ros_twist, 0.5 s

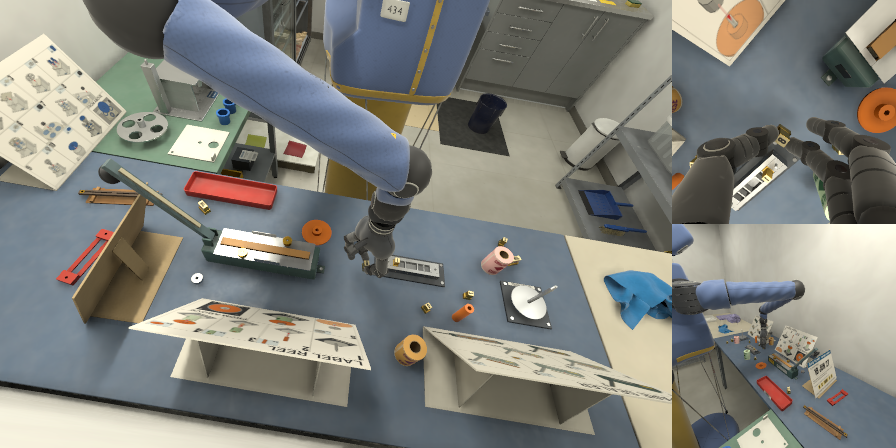R 640 -65 101, 1 -1 -100, -82 -58 0, 22, tips 0 -18 177, 15 39 178, -15 12 177. Base. Camera 1020 -214 825, -57 8 -82, -2 99 11

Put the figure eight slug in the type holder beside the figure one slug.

twist: {linear: {x: -0.071, y: 0.207, z: -0.015}, angular: {x: -0.02, y: 0.00, z: -0.27}}
gripper: {position: 0.007}
thumb: {thumb_x: 0.000, thumb_y: 0.000, thumb_z: 0.000}
index: {index_x: 0.000, index_y: 0.000, index_z: 0.000}
middle: {middle_x: 0.000, middle_y: 0.000, middle_z: 0.000}
cmd_vel: {linear: {x: 0.000, y: 0.000}, angular: {z: -0.004}}
